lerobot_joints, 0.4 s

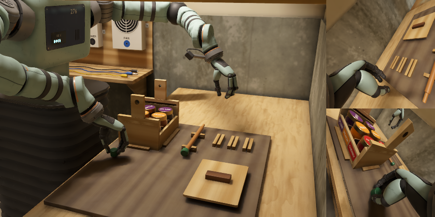R joints 62 66 -95 133 31 -62 96, 355 -151 837, -1 0 -100, 87 50 -1, 14, tips 13 23 104, 20 50 105, 5 51 105. L joints 75 58 -75 97 72 -62 69, 575 169 942, 0 0 -100, -97 26 0, 18, tips 12 -23 105, 20 -54 106, 6 -54 105. Torso joints 274. Base. Camera 858 -893 1272, -40 85 -33, 90 43 0
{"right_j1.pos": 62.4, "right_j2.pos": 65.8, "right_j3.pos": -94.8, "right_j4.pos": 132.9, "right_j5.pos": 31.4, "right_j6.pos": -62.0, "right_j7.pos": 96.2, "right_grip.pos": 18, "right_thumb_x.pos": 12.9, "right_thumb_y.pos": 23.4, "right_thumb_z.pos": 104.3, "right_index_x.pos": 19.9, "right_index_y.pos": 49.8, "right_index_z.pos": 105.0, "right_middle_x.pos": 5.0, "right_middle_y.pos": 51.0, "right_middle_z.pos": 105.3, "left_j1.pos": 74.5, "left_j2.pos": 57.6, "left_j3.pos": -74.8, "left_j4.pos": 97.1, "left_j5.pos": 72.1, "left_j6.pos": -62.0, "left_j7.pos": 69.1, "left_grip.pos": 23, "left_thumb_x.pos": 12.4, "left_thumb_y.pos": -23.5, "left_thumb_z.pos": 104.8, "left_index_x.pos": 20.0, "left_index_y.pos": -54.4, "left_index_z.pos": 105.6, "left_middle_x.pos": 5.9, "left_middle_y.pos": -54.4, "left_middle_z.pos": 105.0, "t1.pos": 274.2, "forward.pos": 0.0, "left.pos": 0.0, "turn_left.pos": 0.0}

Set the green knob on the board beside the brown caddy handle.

{"right_j1.pos": 74.4, "right_j2.pos": 60.2, "right_j3.pos": -94.9, "right_j4.pos": 123.3, "right_j5.pos": 44.6, "right_j6.pos": -55.6, "right_j7.pos": 88.3, "right_grip.pos": 1, "right_thumb_x.pos": 14.1, "right_thumb_y.pos": 37.7, "right_thumb_z.pos": 100.2, "right_index_x.pos": 18.4, "right_index_y.pos": 42.4, "right_index_z.pos": 102.3, "right_middle_x.pos": 5.4, "right_middle_y.pos": 44.1, "right_middle_z.pos": 102.2, "left_j1.pos": 74.6, "left_j2.pos": 57.7, "left_j3.pos": -74.7, "left_j4.pos": 97.0, "left_j5.pos": 72.2, "left_j6.pos": -62.1, "left_j7.pos": 69.1, "left_grip.pos": 23, "left_thumb_x.pos": 12.5, "left_thumb_y.pos": -23.9, "left_thumb_z.pos": 104.1, "left_index_x.pos": 19.9, "left_index_y.pos": -54.3, "left_index_z.pos": 104.7, "left_middle_x.pos": 5.9, "left_middle_y.pos": -54.3, "left_middle_z.pos": 105.0, "t1.pos": 273.8, "forward.pos": 0.1, "left.pos": 0.0, "turn_left.pos": 0.0}
